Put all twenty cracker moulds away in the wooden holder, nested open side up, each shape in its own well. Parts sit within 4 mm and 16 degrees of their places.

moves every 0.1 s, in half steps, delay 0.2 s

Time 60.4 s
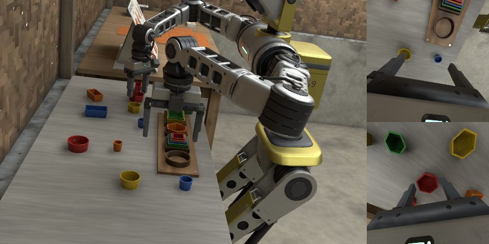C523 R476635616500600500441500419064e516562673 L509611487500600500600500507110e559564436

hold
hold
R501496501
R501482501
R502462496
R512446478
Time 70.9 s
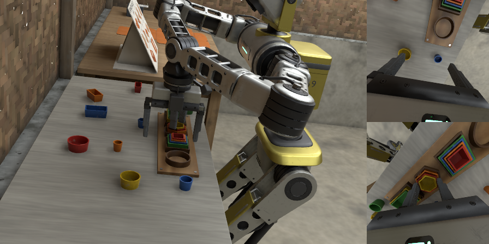C523 R514629549500600500456500410046e494554616 L509611487500600500600500507110e559564436

R426484524500524500538
R416492525500530500500
R412498526500534500500
R413502528500534500500
R413502528500534500500
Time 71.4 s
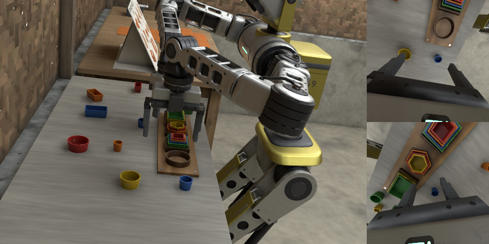C523 R500624554500600500441500419076e495553624 L509611487500600500600500507110e559564436

R412500529501534501500
R412500526501534501500
R412500526499534501500
R413502528499532501500e499504499
R413504528501532501500
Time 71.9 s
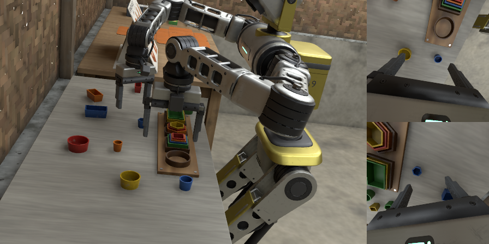C523 R473624563501600500416500445084e495557630 L509611487500600500600500507110e559564436

R419508525501534501500
R429516521500534500500
R447522514499530501500
R470524509500522503500
R486518505501514501500
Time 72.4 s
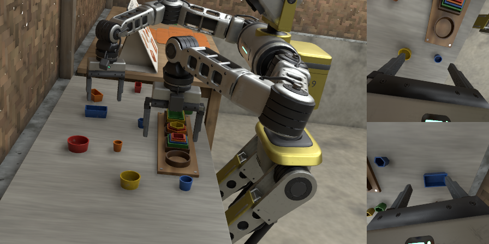C523 R451627570501600500403501475084e494560627 L509611487500600500600500507110e559564436

R496508501500506500500
hold
hold
hold
R500510500
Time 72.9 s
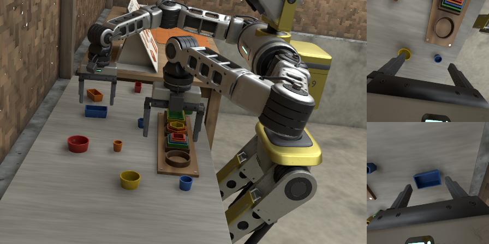C523 R448630571500600500401500483084e494562626 L509611487500600500600500507110e559564436

R501520499
R501524499
R499518499
R499510499
R500504500
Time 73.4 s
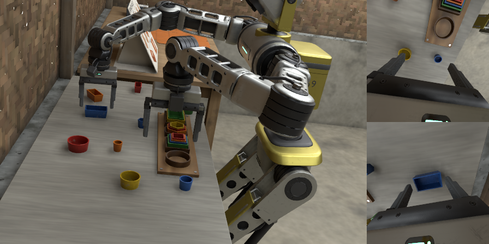C523 R449634571500600500401500483084e493564625 L509611487500600500600500507110e559564436

hold
R500500500500500500482
hold
hold
hold
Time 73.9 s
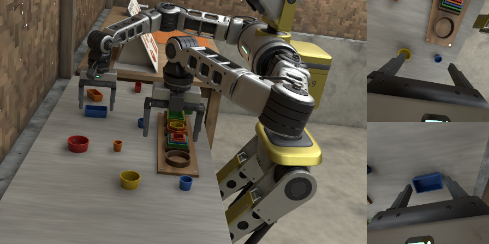C523 R448635571500600500401500483069e493564625 L509611487500600500600500507110e559564436

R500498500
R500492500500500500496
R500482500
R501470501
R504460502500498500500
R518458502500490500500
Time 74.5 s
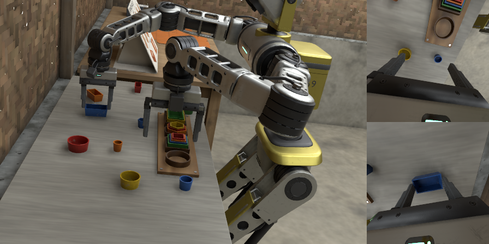C523 R449632571500600500401500483069e493562626 L509611487500600500600500507110e559564436

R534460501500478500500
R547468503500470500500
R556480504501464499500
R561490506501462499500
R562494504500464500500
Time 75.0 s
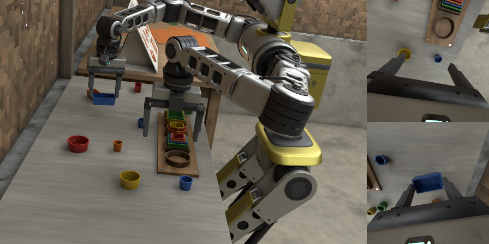C523 R457622571500600500406499465070e495556633 L509611487500600500600500507110e559564436

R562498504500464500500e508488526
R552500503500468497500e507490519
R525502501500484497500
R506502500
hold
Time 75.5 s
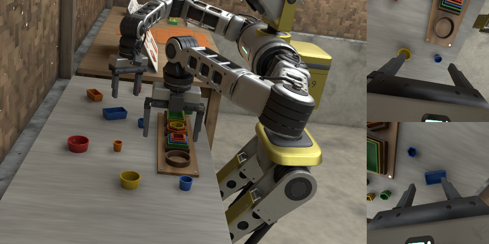C523 R472621572500600500422500437065e497554639 L509611487500600500600500507110e559564436

R500500500500500500519
R492504500500502500500
R479510498500506500500
R468522498500510500500
R459532498500514500500
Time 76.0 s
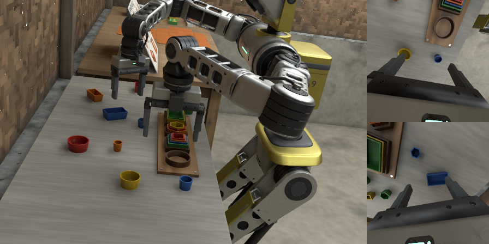C523 R471622572500600500421500438084e497555638 L509611487500600500600500507110e559564436

R468534498500514500500
R483530500500510500500
R494520500
hold
hold
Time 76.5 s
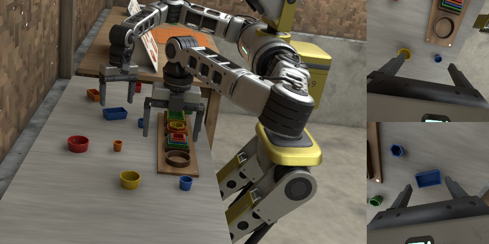C523 R464630572501600500415501447084e495560635 L509611487500600500600500507110e559564436

R500500500
R500510500
R500520500500502503500
R500522497
R500518497500500500500
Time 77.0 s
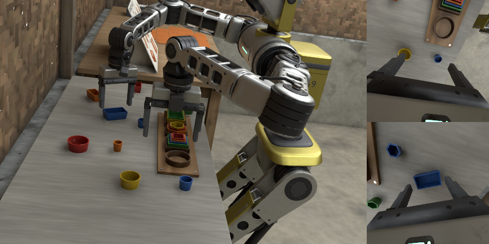C523 R464632572500600500415500447084e495561634 L509611487500600500600500507110e559564436

R500510500
hold
hold
R500500500500500500482
hold
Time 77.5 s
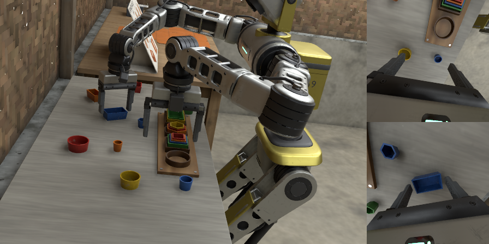C523 R464635571500600500415500447084e495562634 L509611487500600500600500507110e559564436

hold
hold
R500498500
R500492500500500500496
R500484500
R500472500
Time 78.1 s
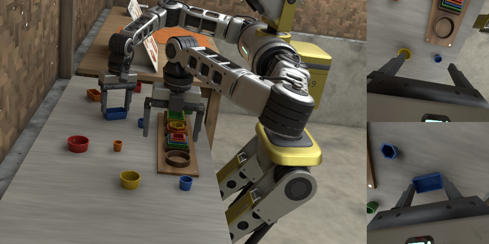C523 R464635571500600500415500447069e495562634 L509611487500600500600500507110e559564436

R503462500500498500500
R517458500500490500500
R532458502500480500500
R547468503500472500500
R554480504501468499500
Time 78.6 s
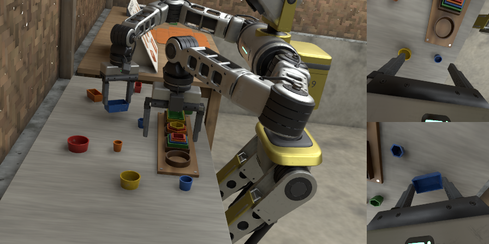C523 R466626571499600500418499443069e496557637 L509611487500600500600500507110e559564436

R559490504501466499500
R561494503500466500500e508484517
R561498503499466499500
R561500506500466497500
R561500506501466499500
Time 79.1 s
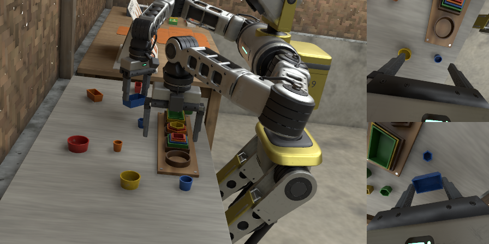C523 R482621572499600500440499420069e498553642 L509611487500600500600500507110e559564436

R561500503500466500500
R561502503500466500500
R559502504500468500500
R556502504501468499500
R552502503501466499500
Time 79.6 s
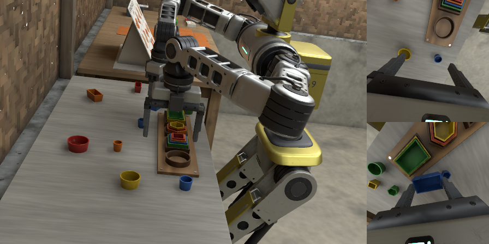C523 R499622573499600500469500405069e499553644 L509611487500600500600500507110e559564436

R542504501500466500500
R534504501500468500500
R524504502500474497500e500496494
R516504502500480497500
R507504502500490500500
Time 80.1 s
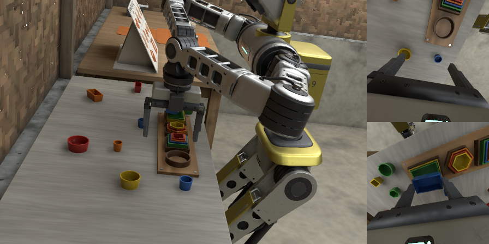C523 R511622574500600500500500400069e499552643 L509611487500600500600500507110e559564436

hold
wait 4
R499500499
hold
hold
hold
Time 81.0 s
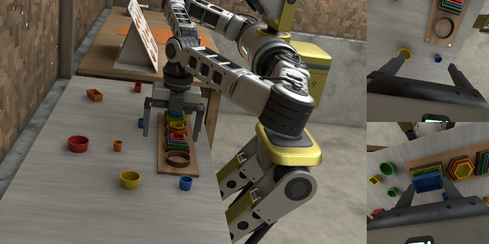C523 R512623574500600500506500400069e499552643 L509611487500600500600500507110e559564436

R501510501
R503520503
R501528501
R500530500
R500524500
R500514500
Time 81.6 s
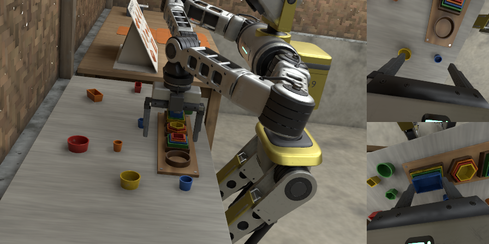C523 R512628574500600500506500400069e498556642 L509611487500600500600500507110e559564436

hold
R500500500500500500510
R500500500500500500505
hold
hold
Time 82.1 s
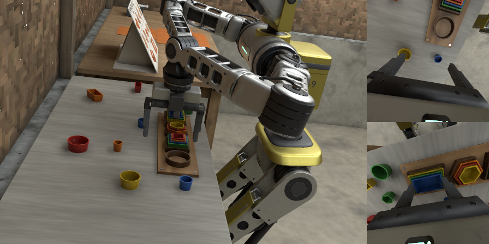C523 R512630574500600500506500400077e497557642 L509611487500600500600500507110e559564436

hold
hold
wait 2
R500498500
R500488500
R498478504
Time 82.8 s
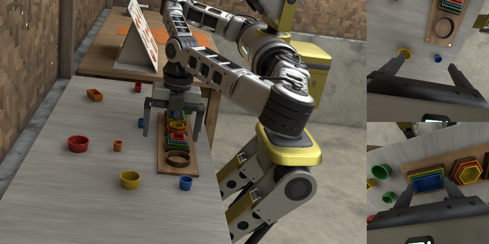C523 R512630574500600500506500400074e497557642 L509611487500600500600500507110e559564436

R492474521500508500500
R485476542500518500474
R480486560500526500500
R477494569500530500500
R476498573500532500500
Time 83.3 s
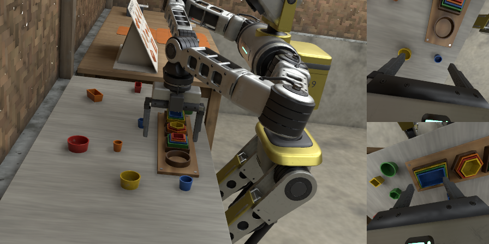C523 R510625580500600500497500400053e502554653 L509611487500600500600500507110e559564436

R474502574500532500500e549504572
R476506573500530500500
R477508569500530500500
R480516558501532499500
R485522545503532500500
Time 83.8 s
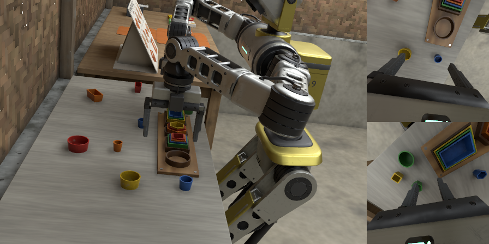C523 R504625601500600499468499405048e516557672 L509611487500600500600500507110e559564436

R489522527501524501500
R495518513500516500500
R498510504500508500500
hold
hold
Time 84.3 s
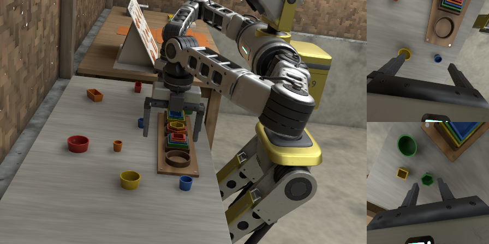C523 R501630609500600500447500415048e521560677 L509611487500600500600500507110e559564436

R501510499500500500500
R501520499
R501522499
R500518500
R500510500
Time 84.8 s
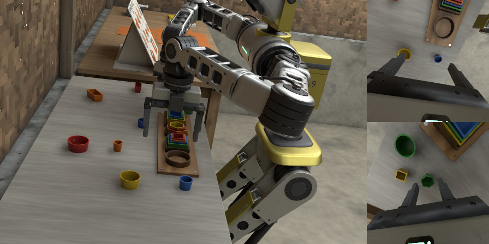C523 R501633609500600500447500415048e520562677 L509611487500600500600500507110e559564436

R499504499500502500500
hold
R500500500
R500500500500500500482
hold
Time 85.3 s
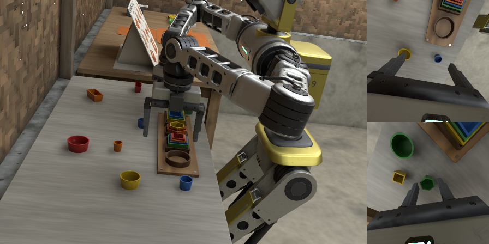C523 R501635609500600500446500416048e520562676 L509611487500600500600500507110e559564436

R500500500
hold
R501496501
R500482500500500500496
R500464497e504476502
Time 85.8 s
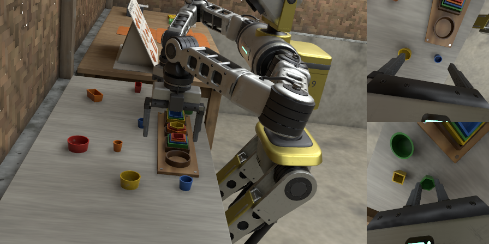C523 R501635609500600500446500416033e520562676 L509611487500600500600500507110e559564436

R505448482
R511438459
R516452432500498500500
R519474416500496500500
R521490406500494500500
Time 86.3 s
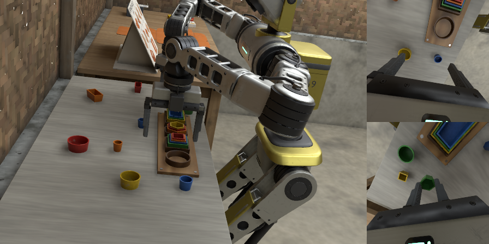C523 R503622600500600500446500416033e515555670 L509611487500600500600500507110e559564436

R521496403499494499500e443482402
R522500402499496499500e450486401
R522500404499496501500e460488400
R522500404499494501500
R522502404499494499500
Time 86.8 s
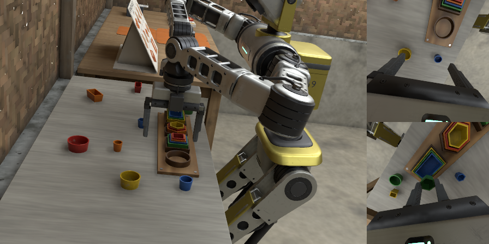C523 R508621574500600501450500413033e499550643 L509611487500600500600500507110e559564436

R521504411499494499500
R516504424499494501500
R513504444499496501500
R508506465
R503506483
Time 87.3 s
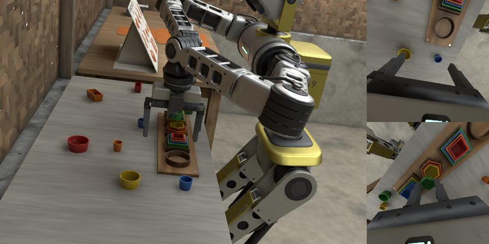C523 R513621552500600500455500411033e495551619 L509611487500600500600500507110e559564436

R502502496500498500500
hold
hold
R500510503
R501520501
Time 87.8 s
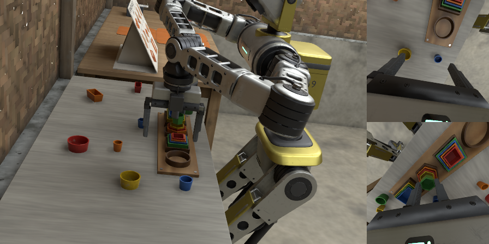C523 R514622549500600500456500410033e495552617 L509611487500600500600500507110e559564436

R501528501
R500532500
R500526500
R500514500
hold
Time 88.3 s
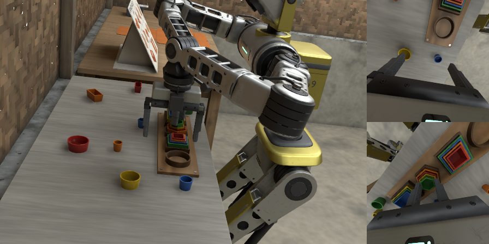C523 R514629550500600500456500410033e494555616 L509611487500600500600500507110e559564436

R500498500500498500510
R500498500500500500505
hold
hold
R500498500
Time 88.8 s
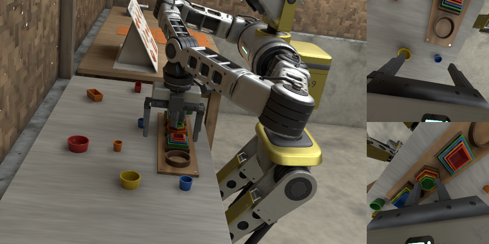C523 R514629550500600500456500410038e494555616 L509611487500600500600500507110e559564436

R500488500
R496476501
R477474508500508500500
R454476516500518500503e502486531
R437486524500526500500e502488540
R427496528500530500500
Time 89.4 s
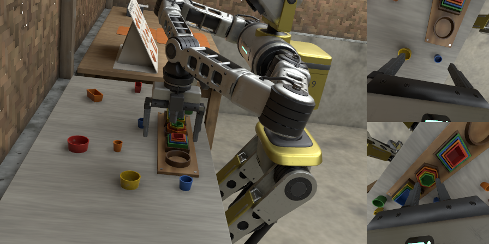C523 R511625551500600500452500412038e495553620 L509611487500600500600500507110e559564436

R426502529500532500500
R430510528500532500500
R441520523500530500500
R457526516500528500500
R476526509500524500500
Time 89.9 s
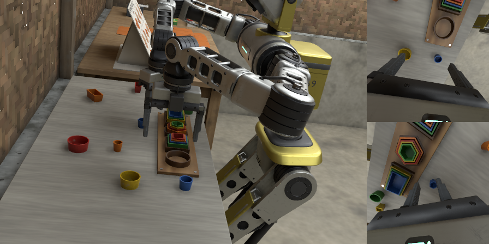C523 R491625559500600500429500430041e495554629 L509611487500600500600500507110e559564436

R490524504499518501500
R496514501500510503500
hold
hold
hold
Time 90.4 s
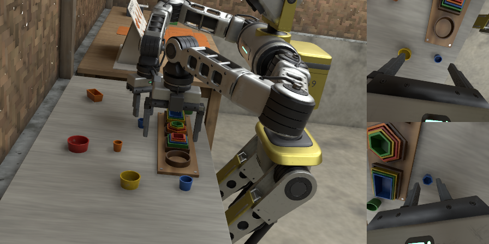C523 R487631561500600500418500443041e495557630 L509611487500600500600500507110e559564436

R501508499
R501518499
R501520499
R500518500
R500512500
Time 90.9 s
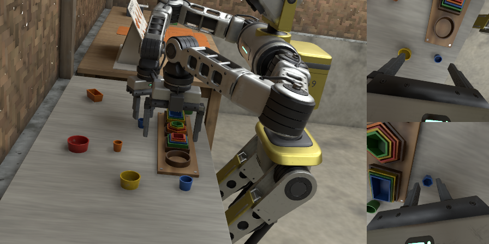C523 R487633560499600500418500442041e494558629 L509611487500600500600500507110e559564436

hold
hold
R500500500500500500480
hold
hold
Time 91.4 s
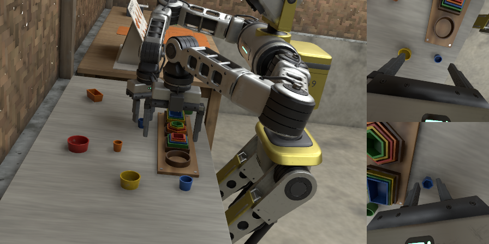C523 R487635560500600500418500443025e494559629 L509611487500600500600500507110e559564436

hold
R500498500
R500488500
R500476500
R501462499
R507452496499502499500
R523448492500510500500
